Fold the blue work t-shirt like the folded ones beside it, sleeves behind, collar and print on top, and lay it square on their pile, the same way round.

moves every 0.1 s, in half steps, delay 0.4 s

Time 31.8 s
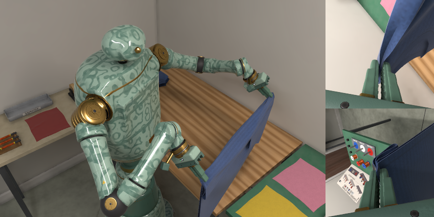C540 R531713403560571462444571543004e454710379 L623713524572568484444570543006e544704586

hold
hold
hold
hold
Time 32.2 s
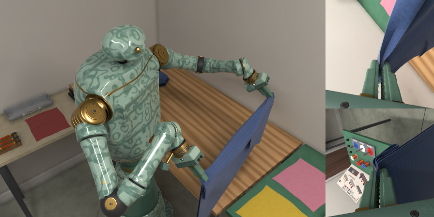C540 R531713403559571462444570543004e454710379 L623713524572568484444570543006e544704585

R498494500e502514514 L498492500
R498480500e504524532 L498480500500498498500e498490496
R498466500e505518542 L498466500e495480492
R498454500e507504544 L498454502e497468492
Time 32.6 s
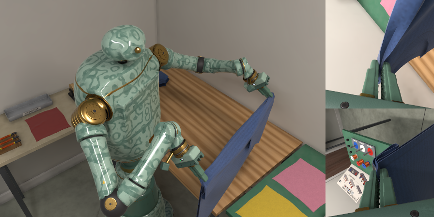C540 R531713403560571462444570543004e454710379 L623713524572568484444570543006e544704585

R498446500e511492541 L498446502e499462492
R498448500e510484537 L500448500e499462492
R500454500e506482532 L500452500e499464492
R500456500e503480530 L500456500e497464494
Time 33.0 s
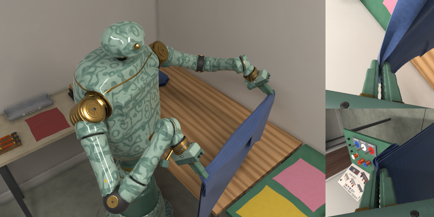C540 R531708403560571463443570543004e454713384 L623708524573567484444571543006e543702584

R500458500e502480532 L498458500e496464496
R498458500e504480536 L498458500e498464496
R498458500e506482536 L498456502e497464494
R500458500e506482538 L500458502e497466494
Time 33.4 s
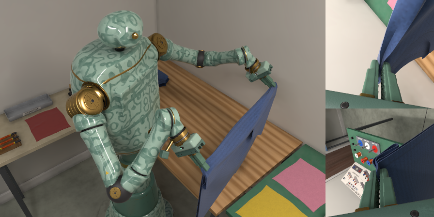C540 R531697403560571462443570543004e457710392 L623697524573567484444571543006e543694583

R500458500e507482544 L500460500e497466492
R498462500e506488558 L500462500e497468492
R498470500e504494576 L498470500e493472493
R498484500e509504580 L498482500e493488493
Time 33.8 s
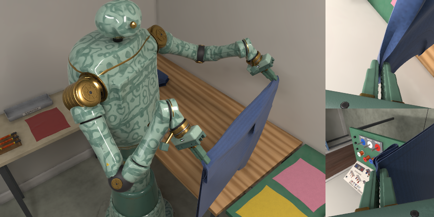C540 R531688403560571462443570543004e458705400 L623688524573567484444571543006e543686582

Re510510553 Le497502494
hold
hold
hold
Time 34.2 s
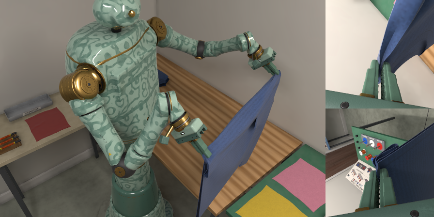C540 R531681403560571463443570543004e459702412 L623681524573567484444571543006e542679580

hold
hold
L500498502
hold
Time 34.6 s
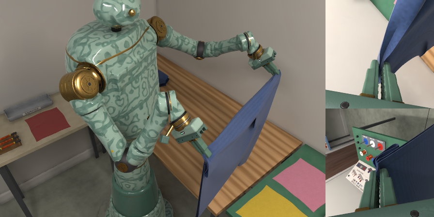C540 R531681403559571462443570543004e460703419 L623681523572567484444571543006e541679579

B500500502
B500500508
B499500517
B498500527
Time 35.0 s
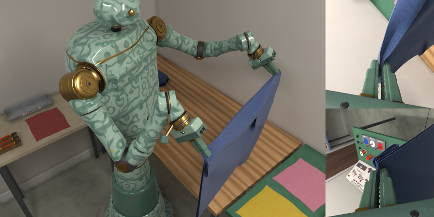C540 R531681403559571462444570543004e460703419 L623681524573567484444571543006e541679579

B498500535
B498501542
B498501550
R500498500 B497500558
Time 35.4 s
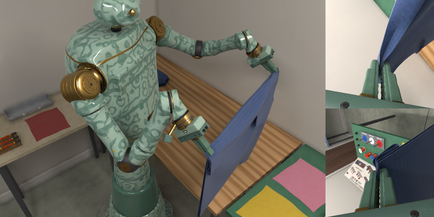C540 R534681406561571464442570541004e462703419 L622681530573567487442571541006e539679582

B497500564
B497500569
B496501573
R498498500500498500500 B496501576
